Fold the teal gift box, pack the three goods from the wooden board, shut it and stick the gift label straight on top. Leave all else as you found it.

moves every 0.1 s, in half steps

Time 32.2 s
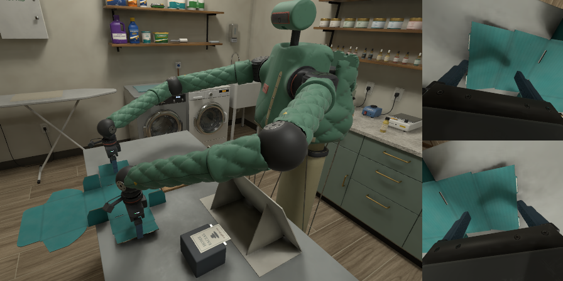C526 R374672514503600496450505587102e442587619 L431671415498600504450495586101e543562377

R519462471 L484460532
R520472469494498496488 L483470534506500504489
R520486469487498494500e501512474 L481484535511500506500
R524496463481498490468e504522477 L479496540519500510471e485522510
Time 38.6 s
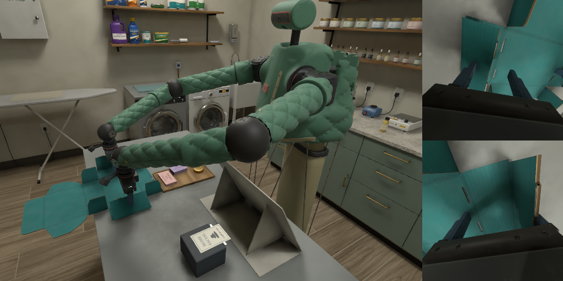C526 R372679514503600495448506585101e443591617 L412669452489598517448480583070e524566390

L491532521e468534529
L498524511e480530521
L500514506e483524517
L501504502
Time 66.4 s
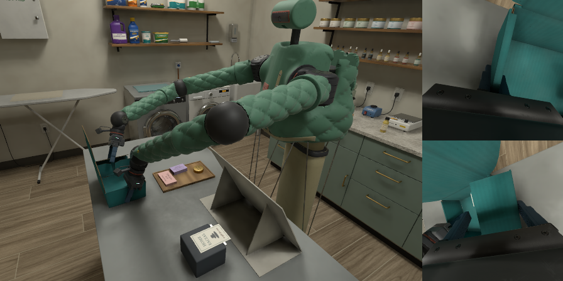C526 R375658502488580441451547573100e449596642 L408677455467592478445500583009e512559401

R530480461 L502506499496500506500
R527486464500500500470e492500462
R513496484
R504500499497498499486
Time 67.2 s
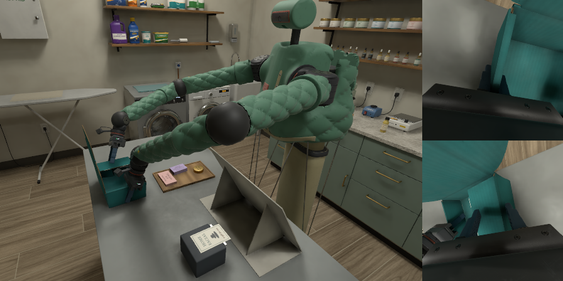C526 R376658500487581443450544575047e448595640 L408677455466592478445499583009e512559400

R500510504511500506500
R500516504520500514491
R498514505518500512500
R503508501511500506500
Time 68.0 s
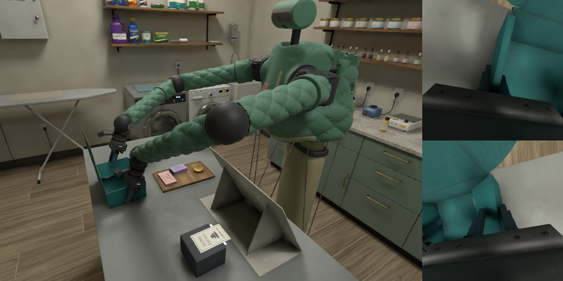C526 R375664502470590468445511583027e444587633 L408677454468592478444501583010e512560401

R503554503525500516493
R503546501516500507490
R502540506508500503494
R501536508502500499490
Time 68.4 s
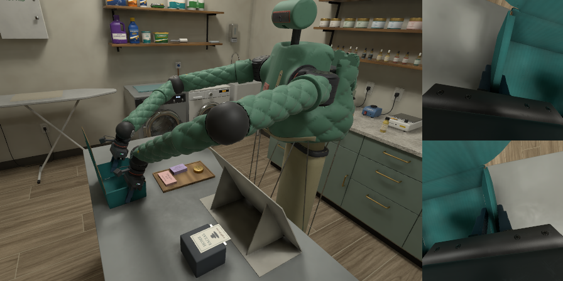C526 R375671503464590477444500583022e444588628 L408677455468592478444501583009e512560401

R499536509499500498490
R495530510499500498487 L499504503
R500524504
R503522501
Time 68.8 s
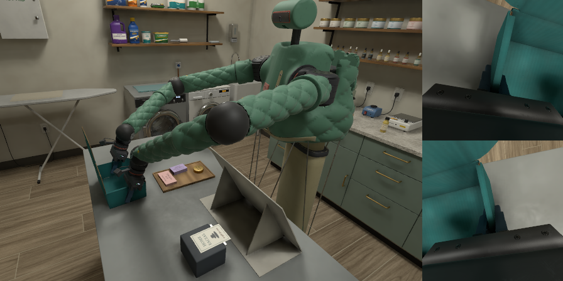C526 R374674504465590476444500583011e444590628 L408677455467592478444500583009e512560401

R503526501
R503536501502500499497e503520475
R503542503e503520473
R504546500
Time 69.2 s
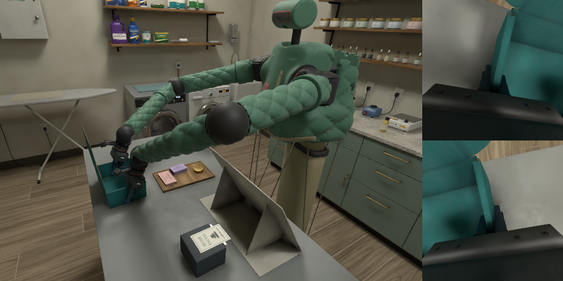C526 R374676504465591477445499583010e444590627 L408677455467592478444500583009e512560401

R504550500
R504552500
hold
R502548499
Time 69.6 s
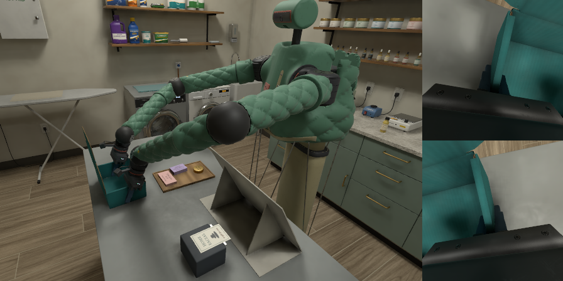C526 R374678504467592478445499583010e444591626 L408677455467592478444500583009e511560401

hold
hold
hold
hold
R501522497 L499500503
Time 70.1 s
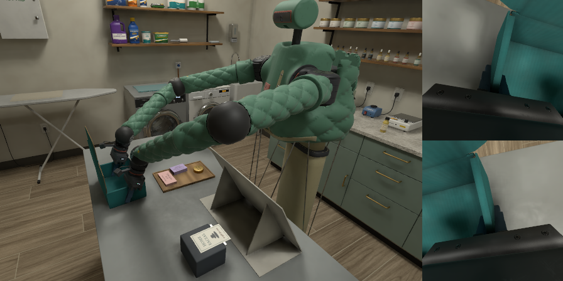C526 R374678504467592479445499583010e444591625 L408677455467592478444500583009e511560401

R502504499496500506496 L499498503
R515498505494504507508 L506498504498504505500
R530500512494508507500 L513498506498510505500
R551500521496514506500e508512525 L523498508498514505500
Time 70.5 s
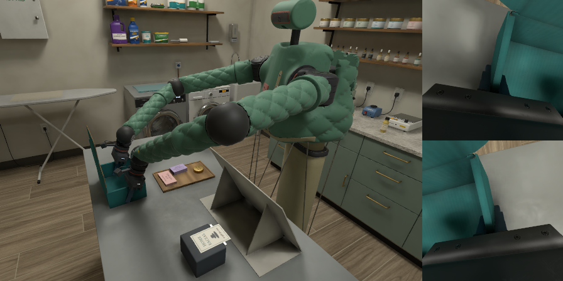C526 R375677505467592479446499584010e444591629 L408677455467592478446500584009e513559400

R565502529496518506500e507508529 L528498513498518505500
R562502527495516504500 L527498513498518505500
R551504521497514503500 L522500513500514504500e500506500
R528506513 L512502508
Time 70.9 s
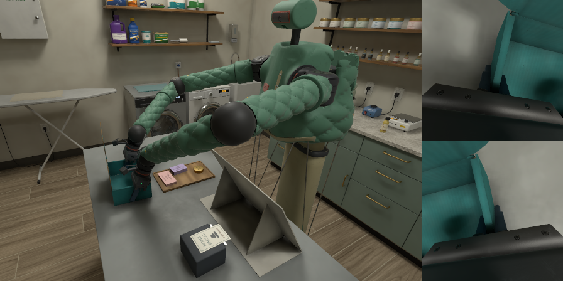C526 R387677510462591482457500590010e446591636 L414676456462591482457500590009e516558397

R512506504
hold
hold
R505506496497498503516 L503502501499500503517
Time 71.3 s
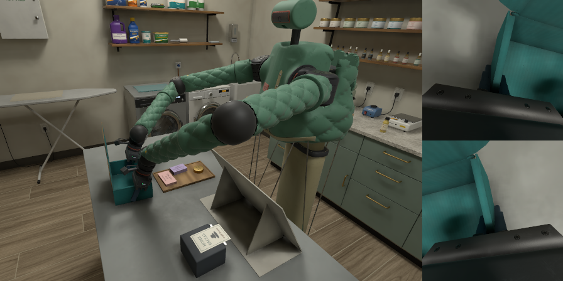C526 R388677511463591483458500591010e446591636 L414677457463591483458500591009e516557397

R504504494 L504500499
R504492494 L504488499
R504476499499500503512 L503472501499500503519
R506450504501500497500e499504492 L508446503501500497500e498478501
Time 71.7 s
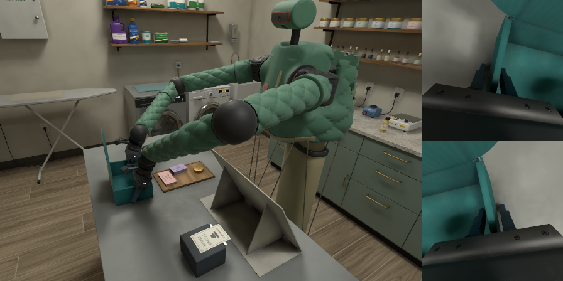C526 R389675510462591483458500591030e446590637 L414675456462591482458500591030e517556396

R514426508503500492505e492468497 L514424508503500492505e504462499
R521414511505500490500e489452498 L519412510505500492500e507456495
R522412513505500490505e489452498 L523414508506500489505e509460495
R534420517506500487500e494466502 L524416501506500487500e511462496
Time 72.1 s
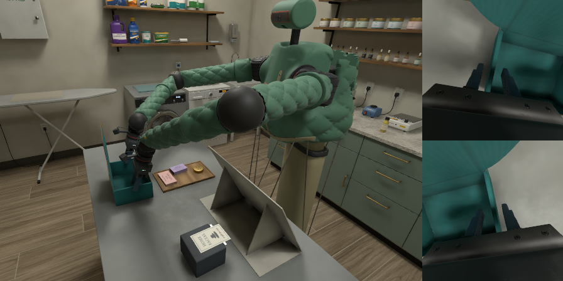C526 R392659512468594485458500591040e444581640 L418658458468594486458500591040e520546393

R548432518506500487503e497470508 L521422492506502487500
R575458522506500489500 L512440487503516492500
R600482526505500492504 L507460484500530496500
R614500524503500492500e506512517 L503472480499538498500
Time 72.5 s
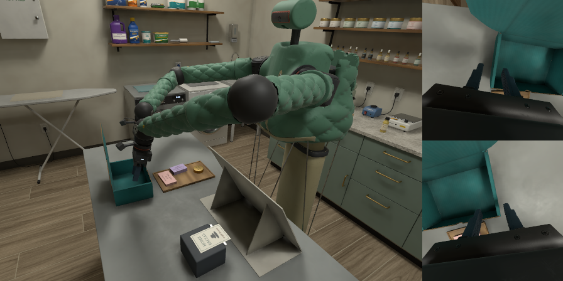C526 R406650516475596489458500591047e445577645 L420646455472596491468500595040e526539389

R617508521503500492506e506512515 L502472478499540498500
R620514511505500490500e503514501 L503472473499540498500
R622518506506500487505e500518489 L502472471499540498500
R619518503508500486500 L501474470499538498500
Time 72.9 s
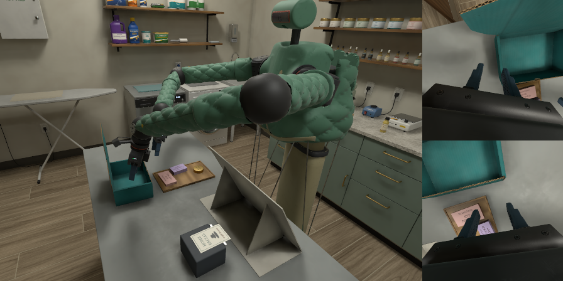C526 R430652518482598491458500591058e446578648 L420641450472596498496501600040e532537385

R623518502508500486505 L500474468499538498500
R620516501506500487500 L502474471500540500500
R618516501506500487506e499526475 L502474471500540500503e512508491
R622518504506500487500e499528470 L504474471499540498500
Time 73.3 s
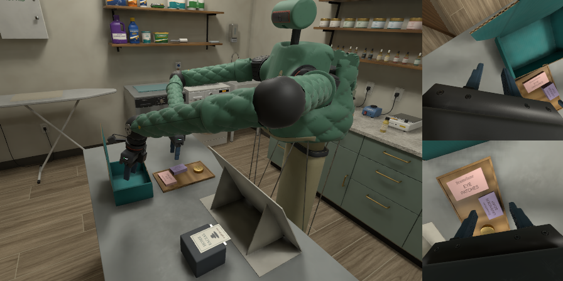C526 R455656518491599495458500591069e446583644 L420636443473596506525501597040e538538381

R617516504506500487505e499526468 L502472471499538498500
R622518504506500487500 L504472471499540498500
R608514503505500490500 L502472471497538499500
R574510503503500492500 L502474471497540499500
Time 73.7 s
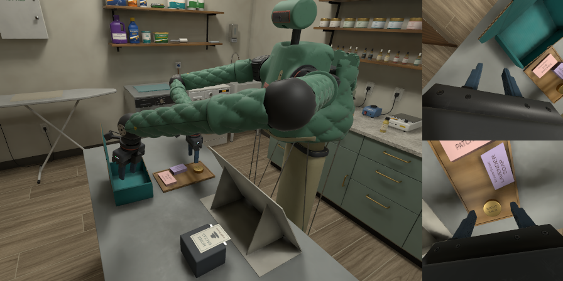C526 R476659518498600499458500591074e446589639 L420631437477596512547501588043e543538378

L503474473499540498500
R503498503 L502472471500540500500e499514498
L504472471499538498500e493508503
L503470469499538498500e491510504
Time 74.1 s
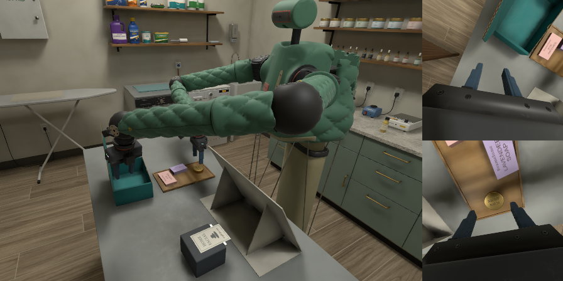C526 R482660518500600500458500591074e446590638 L420626430482597518573501569043e545539376

L504472471499540498500e489514504
L504472471499540498500e487514505
L504474473500536500500e481512507
L504484483500524500500
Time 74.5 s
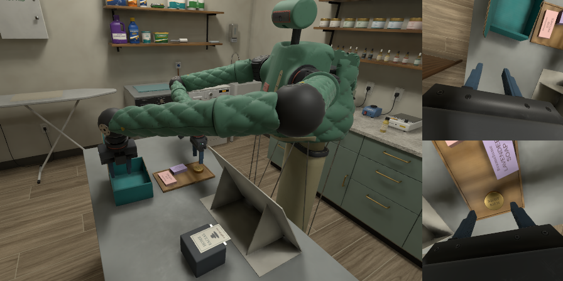C526 R482660518500600500458500591074e446590638 L421621423489597522589500546043e547540376

L502492495
hold
hold
hold
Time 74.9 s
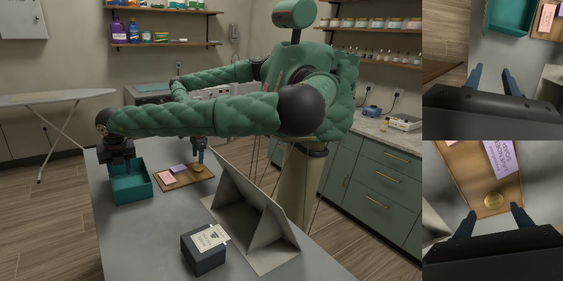C526 R482660518500600500458500591074e446590638 L421620422490597522591500542043e547540376

hold
R503498503
hold
hold
hold
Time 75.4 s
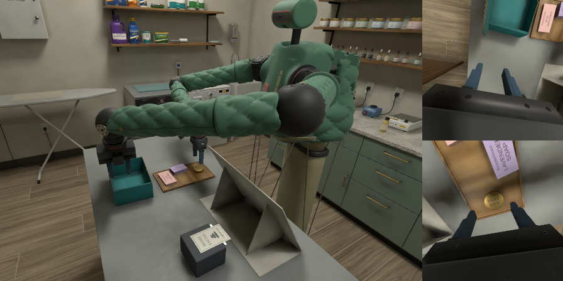C526 R482660518500600500458500591074e446590638 L421620422490597522591500542043e547540376

R504526505
R507554506
R507562508e509532495
R504552505500498500500
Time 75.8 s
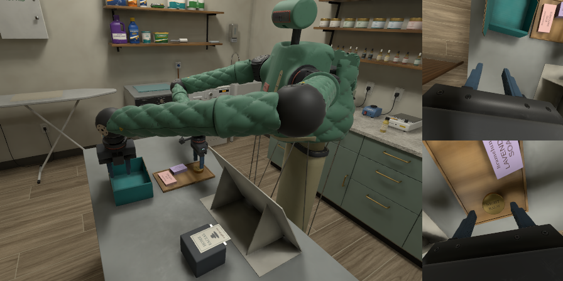C526 R483669519500600500458500591074e447595638 L421620422490597522591500542043e547540376

R503542503
R503536501
R503522501
hold
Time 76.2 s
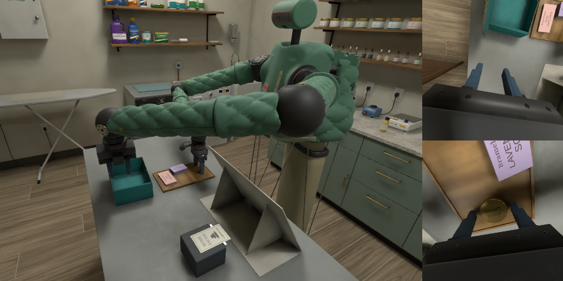C526 R483677519500600500457500590074e448599637 L421620422490597522591500542043e547541376

hold
R501498504500500500471
hold
hold
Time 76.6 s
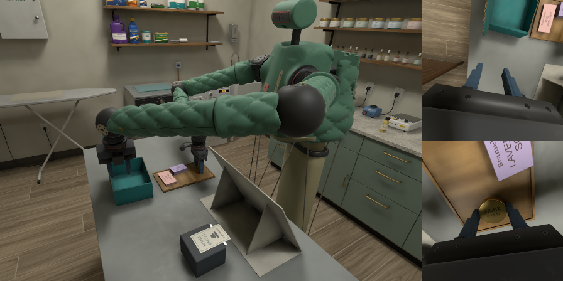C526 R483677519500600500457500590055e449599638 L421620422490597522591500542043e547541376

R501496502
R501492502
R501466502
R500436500
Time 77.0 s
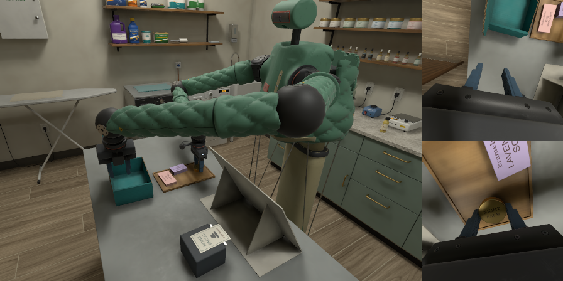C526 R483673519500600500457500590054e448598638 L421620422490597522591500542043e547541376

R485420495e486456497
R466426485e485454489
R441442474e487464484
R419454463e488470475
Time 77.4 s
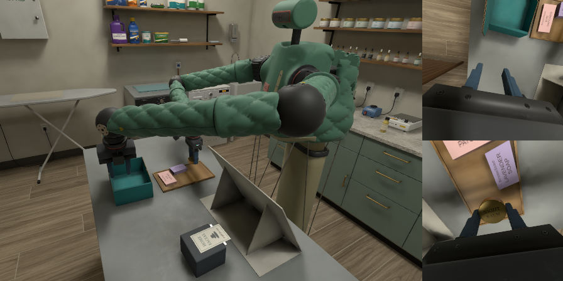C526 R474660515501600500457500590054e446589636 L421620422490597522591500542043e547540376

R407462459e489474472
R406466457e490476468
R407470459e491480465
R407468459499502503500e490480459
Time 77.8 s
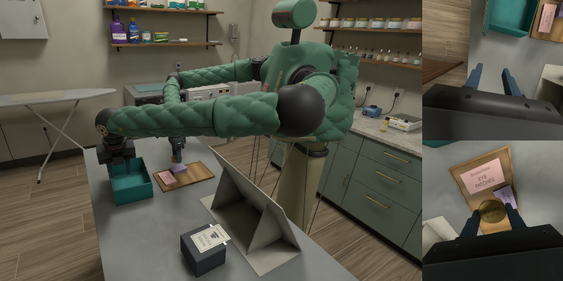C526 R454653506501600501457500590054e443583631 L421620422490597522591500542043e547540376

R409468458e492486456
R407468459e492486452
R402472458e493488449
R404482458e495494442
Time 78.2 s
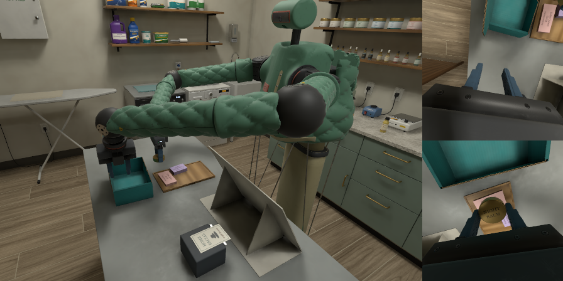C526 R434648497501600501458500591054e441579624 L421620422490597522591500542043e547540376

R404494458e497502437
R404502458e498502434
R404510458
R411512459
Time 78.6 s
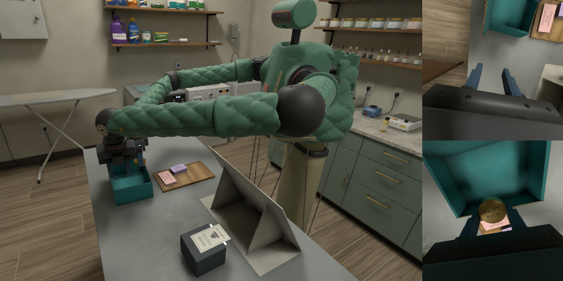C526 R414649487501600501458500591054e441578613 L421620422490597522591500542043e547540376

R446508476
R481500495
hold
hold
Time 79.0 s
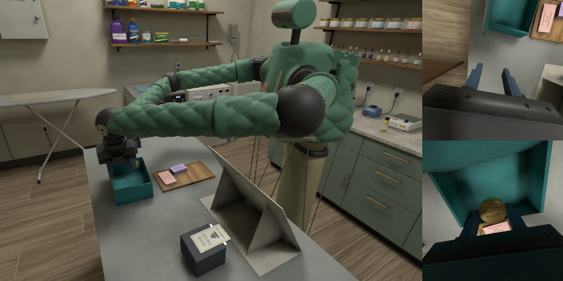C526 R409650485500600500458500591054e441579608 L421620423490597522591500542043e547540376

hold
R503498501
hold
L501498502
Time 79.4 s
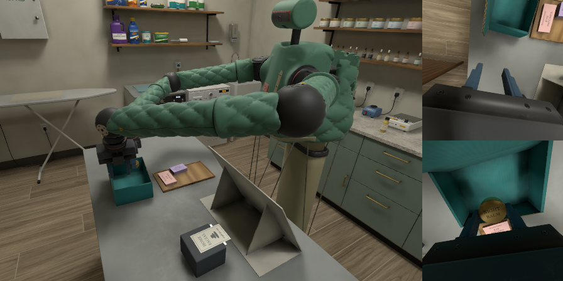C526 R409650485500600500458500591054e441579608 L421620422490597522591500542043e547540376

L501498502
hold
hold
R501532502
R501568502e509540473
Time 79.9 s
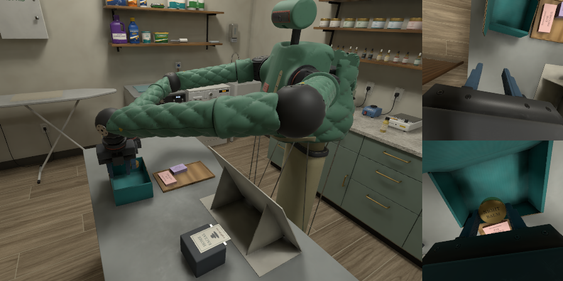C526 R409652485500600500458500591054e441580608 L421620422490597522591500542043e547540376

R503588503e511550472
R501582502e512546476
R503574503 L501496504
R501562504
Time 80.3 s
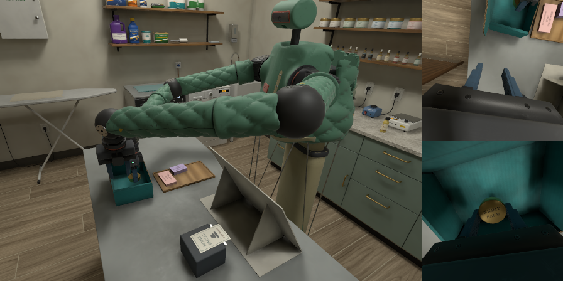C526 R409670485500600500458500591054e443588606 L420621422490597522591500542043e547540376

R503544503
R503528501500500500510
R501510502500500500507
hold
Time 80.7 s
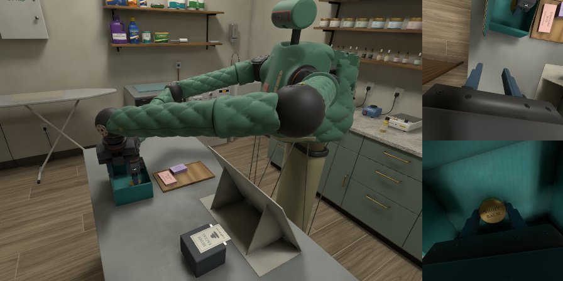C526 R409677485500600501458500591064e444593604 L421620422490597522591500542043e547540376

hold
hold
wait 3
L504496505
hold
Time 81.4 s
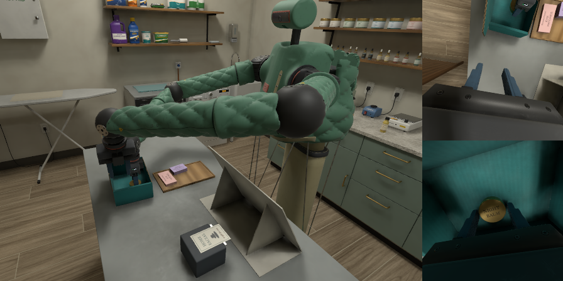C526 R409677485500600500458500591061e444593604 L421620423490597522591500542043e547540376

L501494504
hold
hold
R501464502
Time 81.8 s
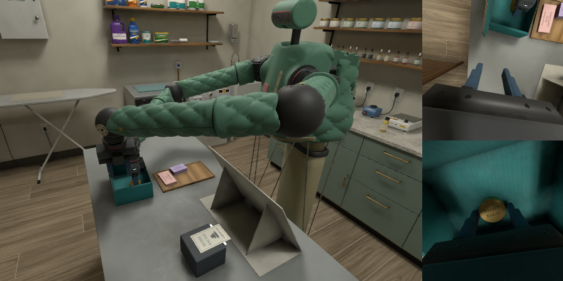C526 R409677485500600501458500591061e444593604 L421620423490597522591500542043e547540376

R501432502e493470494
R501412502 L503496503
R506416504
R510418509
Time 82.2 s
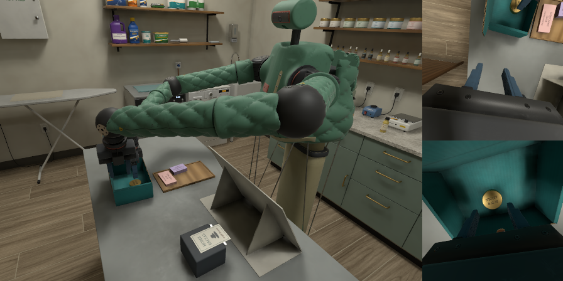C526 R410660485500600500458500591061e442585607 L421620423490597522591500542043e547540376

R519422516500498500503
R545438534500494500500e495476526
R573456549500490500504e497482548
R587474563500490500500e501496558
